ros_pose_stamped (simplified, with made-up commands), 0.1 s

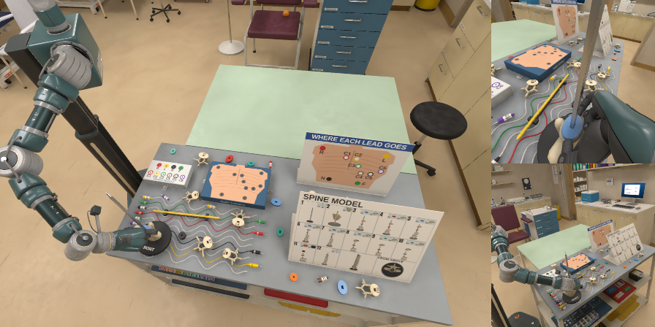R 136 -631 91, 18 46 -87, 94 -35 0, 27, tips 19 18 107, 16 76 107, 6 45 63, -10 43 56, -22 42 51. Base. Camera 430 -1067 969, 14 56 -82, 95 -30 -5
pose: {position: {x: 0.1357, y: -0.6308, z: 0.0907}, orientation: {x: -0.795, y: -0.551, z: -0.210, w: 0.144}}
gripper: {position: 0.0268}
thumb: {thumb_x: 0.0186, thumb_y: 0.0183, thumb_z: 0.1071}
index: {index_x: 0.0164, index_y: 0.0756, index_z: 0.1073}
middle: {middle_x: 0.0062, middle_y: 0.0447, middle_z: 0.0628}
ring: {ring_x: -0.0101, ring_y: 0.0426, ring_z: 0.0558}
little: {little_x: -0.0221, little_y: 0.0422, little_z: 0.0510}
base: {forward: 0.0000, left: 0.0000, turn_left: 0.000}

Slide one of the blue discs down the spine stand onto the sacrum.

pose: {position: {x: 0.1359, y: -0.6313, z: 0.0950}, orientation: {x: -0.795, y: -0.550, z: -0.211, w: 0.144}}
gripper: {position: 0.0287}
thumb: {thumb_x: 0.0187, thumb_y: 0.0163, thumb_z: 0.1071}
index: {index_x: 0.0164, index_y: 0.0766, index_z: 0.1063}
middle: {middle_x: 0.0062, middle_y: 0.0447, middle_z: 0.0636}
ring: {ring_x: -0.0105, ring_y: 0.0421, ring_z: 0.0562}
little: {little_x: -0.0217, little_y: 0.0422, little_z: 0.0511}
